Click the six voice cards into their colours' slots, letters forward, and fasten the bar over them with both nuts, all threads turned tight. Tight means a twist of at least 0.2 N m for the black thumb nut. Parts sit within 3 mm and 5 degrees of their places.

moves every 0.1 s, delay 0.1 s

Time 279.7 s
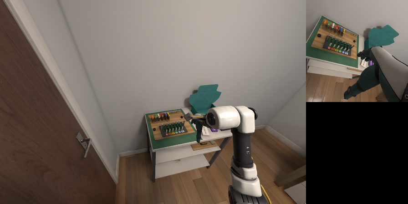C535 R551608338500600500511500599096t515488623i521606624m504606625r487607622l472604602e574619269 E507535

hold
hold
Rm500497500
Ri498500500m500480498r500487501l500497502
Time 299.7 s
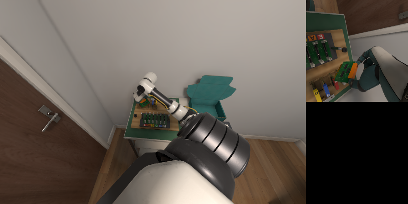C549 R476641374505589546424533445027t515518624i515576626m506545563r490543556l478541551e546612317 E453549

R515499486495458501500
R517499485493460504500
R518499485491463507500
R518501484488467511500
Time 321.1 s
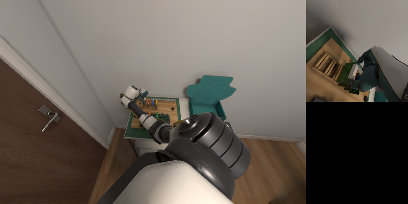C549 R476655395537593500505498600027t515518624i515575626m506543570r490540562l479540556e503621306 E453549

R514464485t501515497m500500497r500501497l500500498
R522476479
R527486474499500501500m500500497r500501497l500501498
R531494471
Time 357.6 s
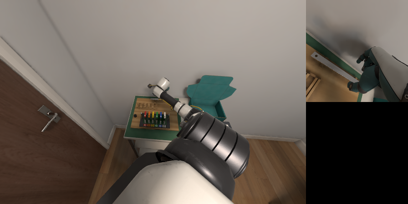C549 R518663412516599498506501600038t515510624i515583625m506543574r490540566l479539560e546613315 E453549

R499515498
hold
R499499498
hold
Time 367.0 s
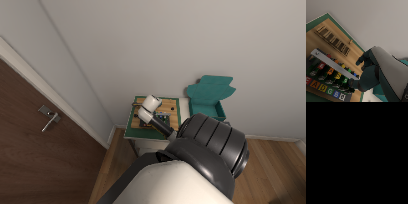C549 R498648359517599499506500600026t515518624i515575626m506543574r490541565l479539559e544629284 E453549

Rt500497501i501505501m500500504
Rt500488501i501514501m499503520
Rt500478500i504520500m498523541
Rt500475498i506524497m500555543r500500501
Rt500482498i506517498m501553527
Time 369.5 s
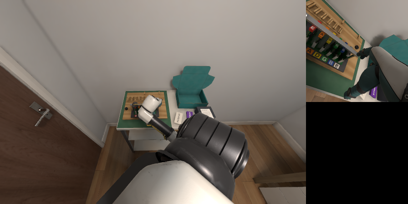C549 R498648360516599499506500600096t515488623i524606624m506606625r490540566l479539559e544629285 E453549

hold
R486499505500499500500t500504501i500497501m500498500
R473498510500497501500t500518502i500483502m500488500
R461498515500493501500m500488500
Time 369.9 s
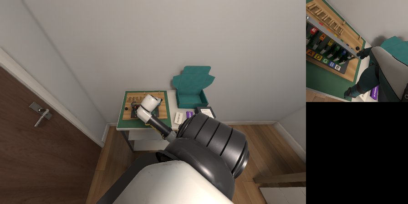C549 R493648362516599499504500600092t515494624i524600625m506602625r490540566l479539559e536630285 E453549

R455499518500488502500t500513500i500488500m500488500
R451499521500484503500t500510500i500490500m500488500
R452498521500482504500t500513500i500489500m500488500
R452498521500481504500t500512500i500489500m500488500
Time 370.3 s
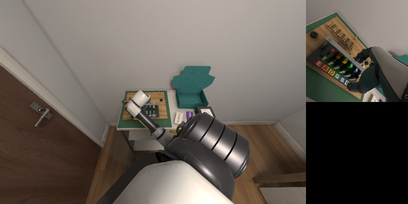C549 R474648370512599501483501599057t515512625i524582626m506585625r490540566l479539559e520630289 E453549

R453499520500480504500t500503500i500495500m500489500
R452498519499479505500t500502500i500495500m500495500
R452499520499478505500t500499500i500498500m500500499
R453502520498479504500t500506499i499496499m500498499r500500499
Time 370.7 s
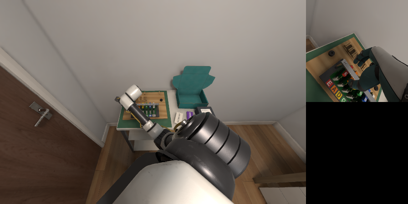C549 R453648379506600503454500589044t515517625i524575626m506577625r490540566l479539559e508627297 E453549

R456508519498481504500t500502500i500499500m500498500r500499500
R463517515499484504500t500506499i500496499m500496500r500500499
R472526511499487503500t500499500i500501500m500499501r500500501
R483534506499490502500r499500500
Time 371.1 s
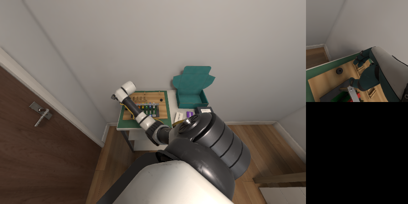C549 R437656386502600500434501575036t515522624i524572625m506573625r490540566l479539559e499621304 E453549

R492537503499493502500r500500501
R498535500500496501500
R500526499
R500513498
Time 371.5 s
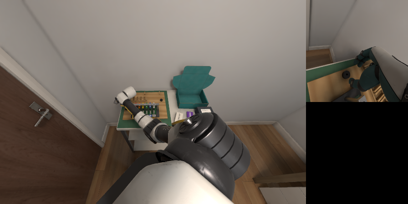C549 R434670387500600500429500570040t515520624i523574625m506574626r490540567l479539559e497620305 E453549

R501504499r500500499
R501499499
hold
hold
hold
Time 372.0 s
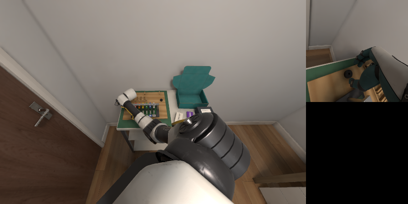C549 R435671387500600500429500570040t515519624i523574625m506574626r490540566l479539559e497620305 E453549

R501497498
hold
hold
R501498499
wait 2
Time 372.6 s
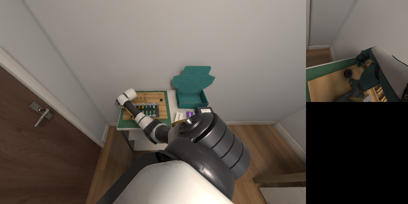C549 R435671387500600500429500571040t515519624i523574625m506574626r490540566l479539559e498620304 E453549

R499505498t500503500i500499500m500498499
R498511498t501509499i500496500m500495499r500500499l500501499
R499516498t500503500i500499500m500498500r499500500l500501500
R499516499t501509498i500495499m500495499r500500498l500500499
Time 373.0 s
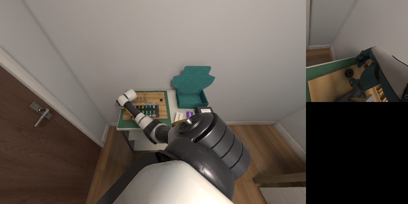C549 R435674387500600500429500570032t515525624i523572625m506571625r490540565l479539559e497620304 E453549

R500514499t499497500i500499500m500501500r500500501l500500501
R500509499i500500501
R500504498t499495501i500502501
R500500498
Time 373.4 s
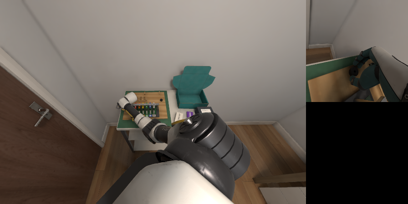C549 R435681386500600500429500571033t515523624i524571626m506571625r490540566l478539559e496619304 E453549

hold
hold
R500499499t500505500i500494499m500496500
hold
Rt500505500i500495500m500496500
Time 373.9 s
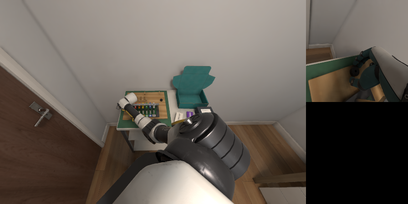C549 R435681386500600500429500571029t515525624i524568625m506569625r490540566l478539559e496619305 E453549

R500497499t500504500i500496500m500496500
Rt500503500i500496500m500496500
R500498499t500504500i500495500m500496500
Rt500499500i500501500m500496500
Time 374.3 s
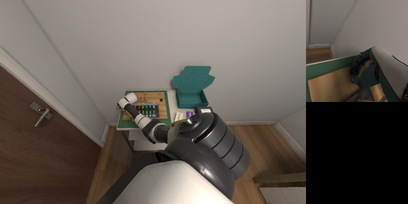C549 R435681386500600500429500570021t515528624i524564625m506565625r490540566l478539559e496619305 E453549

R500495499t501504499i500499500m500499500r500500499
R500483498t501511497i499496498m500497498r500500497l501500498
R500470499500498500500t501514496i499494498m500496498
R500460499501485497500t500510497i499496498m500496498r500500497l501500497
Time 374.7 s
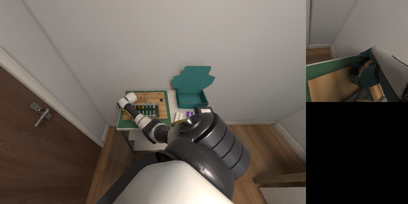C549 R435677386500600500429500570019t515530624i524563625m506564625r490540564l479539558e497620304 E453549

R500458498502471494500t501510497i499495499m500495498r500500497
R499460498501462493500t501511497i499494499r500500497l501500498
R500465498499459493500t501513497m500494498r500500497l500500498
R503468498497458495500t501514496i499492498m500493497r500500497l500500498
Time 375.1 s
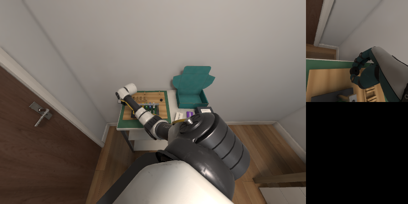C549 R435663386507600503409505542019t515530624i524563625m506564625r490540561l479539556e498617310 E453549

R507471496496458497500t501515496l500500498
R513475494496457500500i499492497r500501498l500501498
R519480491496458503500r500501498l500501498
R524487490492463505500
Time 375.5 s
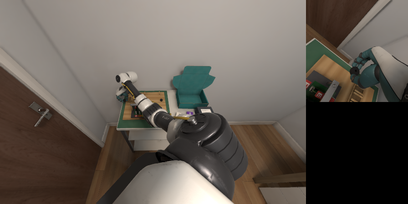C549 R439651385508600505404509475018t515530624i524563625m506564625r490540558l479540553e497604324 E453549

R526493490490469505500
R525499490494477504500r499501499l500501499
R522502490500484504500
R514502492502492502500
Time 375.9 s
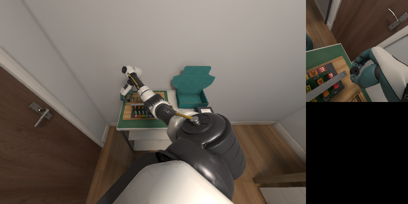C549 R449649381501600498422500438018t515530624i524563625m506564625r490541557l478541551e501601328 E453549

Rr500502499
R500498498500500500500
hold
hold
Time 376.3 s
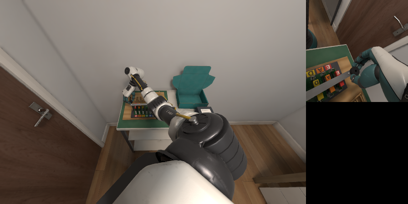C549 R451650380500600500424500434018t515530624i524563625m506564625r490543556l478542551e502602328 E453549

R500500498
R500502498
R500504498
R500503499
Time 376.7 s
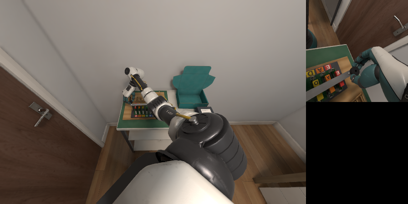C549 R451651380500600500424500435018t515530624i524563625m506564625r490543556l478542551e501602328 E453549

R500503499
R500503499
R500504498
R500504498
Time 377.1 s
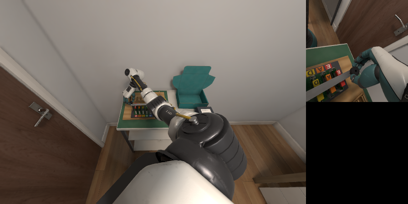C549 R451653380500600500424500435018t515530624i524563625m506564625r490543556l478542551e501602328 E453549

R500503498
R500503498
R500503498
R501503498
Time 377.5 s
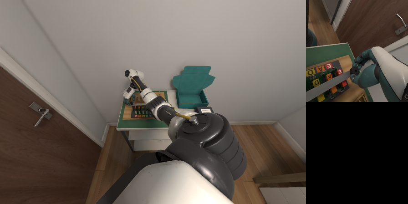C549 R451655380500600500424500435018t515530624i524563625m506564625r490543556l478542551e500602328 E453549

R500501499
R500498498
hold
hold
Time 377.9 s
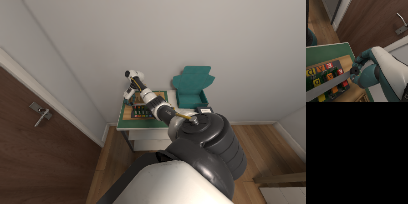C549 R451656380500600500424500435018t515530624i524562625m506563624r490543556l478542551e500602328 E453549

hold
hold
hold
R500499498500508500500t501518494i498492498m500493498
R499500498501518500500t502523492i498490497m499491497
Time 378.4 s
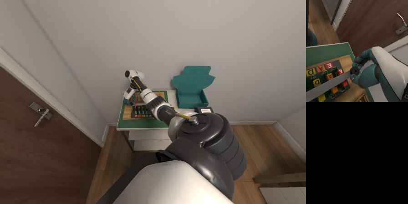C549 R451656380500600500424500435018t515530624i524562625m506563624r490543556l478542551e502603327 E453549

R500500498501533500500t502523491i498489496
R500500498500545500500t502524491i498488496m500489496
R499500498500551501500
R499500499500554501500
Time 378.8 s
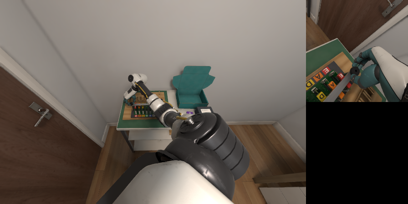C549 R451656380500600500402500482017t514531624i524562625m506563625r490543556l478542551e516615319 E453549

R499500498500555500500
R499500499500555500500
R499500499501554500500t505524491
R499500499501554500500
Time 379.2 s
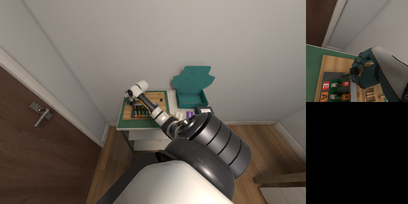C549 R450656380500600500417500556017t513531624i525562625m507563625r490543556l478542551e517625304 E453549

R499500499500555500500
R500500499500556499500
R500500499500555499500
R500500499500554499500
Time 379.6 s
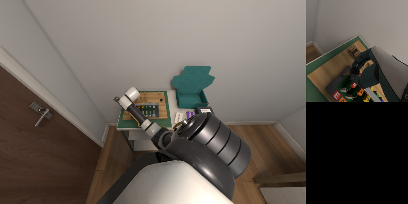C549 R451656380499600500482500598017t514531624i525562625m507563625r490543556l478542551e501626294 E453549

R500500499500555499500
R500500499500555499500
R500500499500555499500
R500500499500554499500
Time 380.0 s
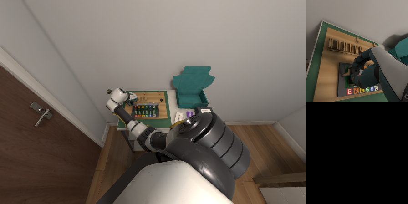C549 R451656381499600500557500582017t514531624i525562625m507563625r490543556l478542551e485618299 E453549

R500500499499550500500
R500500499499545500500
R501499499500536500500t505524491
R501499498500520500500m499488494
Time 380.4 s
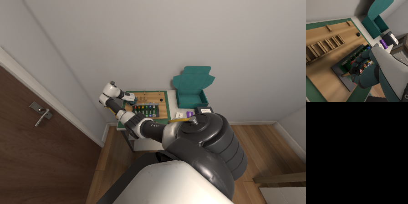C549 R451656381499600500596500527017t514531624i525562625m507563625r490543556l478542551e474602310 E453549

hold
hold
R500498498500492500500t504521493i498490497m500490496
R500497499500481500500t501509498i499496499m500496499
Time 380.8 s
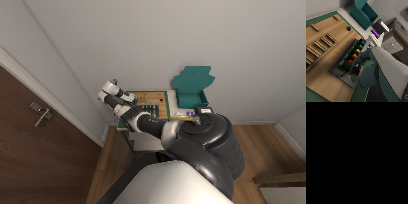C549 R451656380499600500599501517017t515531624i524562625m506563624r490543556l478542551e474602310 E453549

R500497499500467500500t499499500i500501500m500501500
R500498499500455500500t499497500i500502500m500503500
R500498499500449500500i500503500m500503500
R500498499501447500500
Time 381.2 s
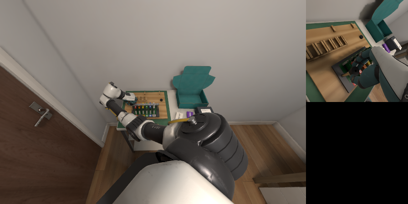C549 R451656380499600500577501564022t515528624i525564625m506566625r490543556l478542551e483616300 E453549

R501498499501446500500
R501498498501446500500m500499500
R500498498501446500500
R500498499501445500500t500499500m500499500r500498502l500499502
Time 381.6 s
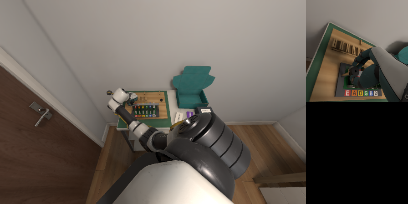C549 R451656380500600500509500600024t515527624i525566625m506566625r490543556l478542551e499626294 E453549

R500498499500445500500i499501500m500501500r500499504l500499503
R500499499500446500500r500499503l500499503
R499499499500446500500l500500503
R499499499499446500500r500500502l500500503
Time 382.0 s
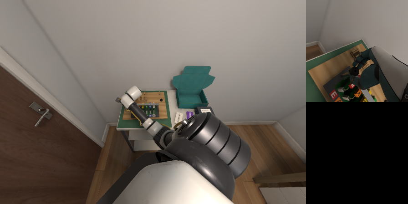C549 R451656380500600501435500576025t515526624i524567625m506567625r490542559l478540554e515625302 E453549

R499498499499446501500r500500502
R500498499499446501500
R500498499499445500500r500500502l501500502
R500497499499446500500
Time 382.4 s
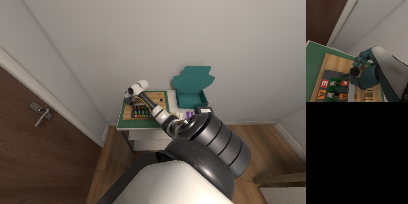C549 R450656380500600501400500508026t515526624i524567625m506567625r490542561l478540557e517616317 E453549

R500497499499450500500r500500502
R500497499499454500500r500500502l500499501
R499497498499464500500r500500502
R500497498500481500500
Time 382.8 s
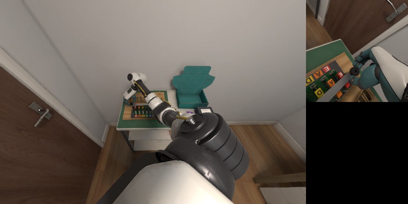C549 R451656380500600501415500448026t515526624i524567625m506567625r490541564l478540558e506607325 E453549

R501497498500494500500r500499501l501500501
Rr500499501
hold
R500498499500501500500t500504500i500495500m500496500
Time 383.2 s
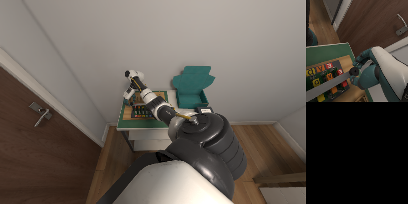C549 R451656380500600500425500434026t515526624i524567625m506567625r490541565l479539560e500602328 E453549

R500498499500502500500
R500498498501505500500t500504500i500495500m500496500
R500498498501509500500i500499500m500499500
R501499499500519500500t501513496i499495498m500496498r500500499l500500498
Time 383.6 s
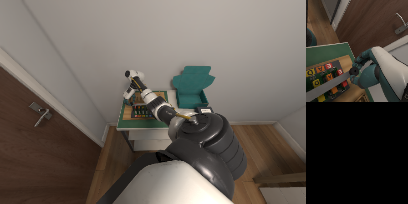C549 R451656380500600500422500438021t515528625i524563626m506564625r490541566l479539560e503604326 E453549

R501499499500534500500t502522493i498491497m500491496r500500497
R500499498500545500500t503525491i498488496m499489495l501500497
R500498498500550500500t503523492i498487496r500500497
R499498498500552501500t504523492i498487496m500488496r500500497l501500498
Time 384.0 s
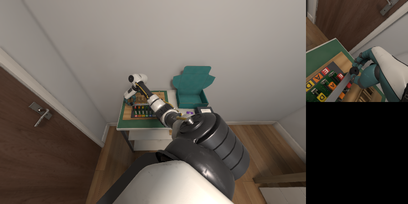C549 R451656380500600500403500475017t514531624i524563625m506563624r490540563l479540557e514612321 E453549

R499498498500553501500l500500498
R499498498500554500500m500489496r500500497l500500498
R499499498500555500500
R499499499500555500500t504524491r500501497l500501498
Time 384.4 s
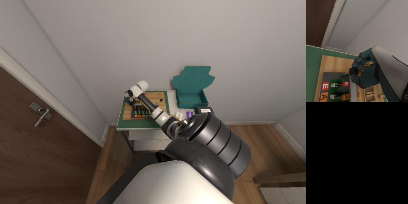C549 R450656380500600500413500549017t514531624i524562625m506563625r490540560l479540555e519623307 E453549

R499498499500555499500
R499498499500555499500
R499499499500556499500m500489495r499501499l500501498
R500498499500555499500
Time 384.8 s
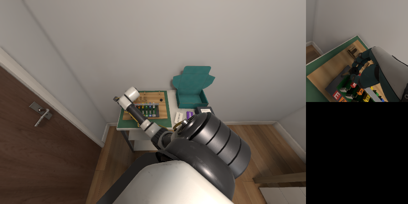C549 R451656380499600500485500599017t514531624i524562625m506563625r490541557l479541553e501626294 E453549

R500498499499555499500
R500498499499556499500t505524491i497487495r500501499
R499498499499555499500
R499498499500554499500
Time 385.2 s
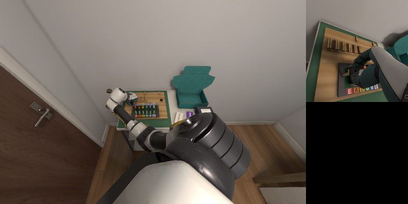C549 R451656380499600500560500580017t515531624i524562625m506562625r490542556l478541551e484617299 E453549

R500498499500549499500
R500498499499545500500
R500498499499534500500
R501498499499517500500
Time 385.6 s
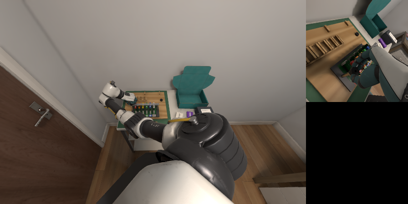C549 R451656381500600501597500524017t514531624i524562625m506562625r490542556l478541551e473602310 E453549

hold
hold
R500498499499491500500t504519494i498491497m500492497
R500498499499481500500t501506498i499497499m500497499
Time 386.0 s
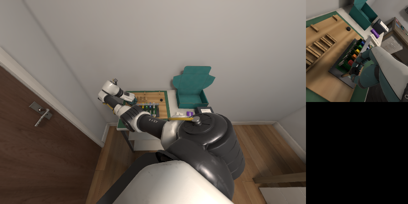C549 R451656380500600501599500517017t514530624i524562625m506562625r490542556l478541551e474601310 E453549

R500498499500467500500t500499500i500501500m500501500
R500499499500455500500t499497500i500503500m500503500
R500499498500448500500t500497500i500503500m500503500
R500498498500446499500m500502500
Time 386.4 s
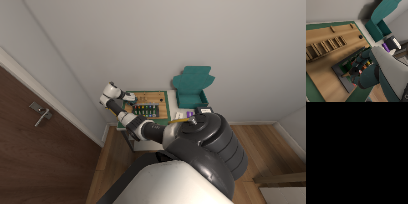C549 R451656381499600500577501564023t514527624i524565625m506565625r490542556l478541551e483616300 E453549

R501498498500446499500
R501498498500446500500i500501500r500498502l500499502
R500499498500446500500r500498506l501498505
R500499499500446500500t501500500i500501500m500501500l500499504
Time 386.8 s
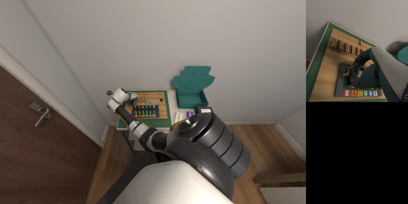C549 R451656380500600500509500600026t514526624i524566625m506566625r490541557l478541552e499625294 E453549

R500499499500446501500
R500499499500445501500r500500502l500500502
R500499498500445500500r500500502
R500498498500446500500r500500502
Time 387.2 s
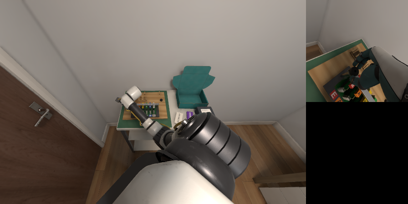C549 R451656381500600501436500577026t515526624i524567625m506567625r490540563l478540556e515625302 E453549

R499498499499446501500r500500502l500500502
R499498499498445500500r500500502
R500498499499446500500r500500502
R500498499499447501500l501500501
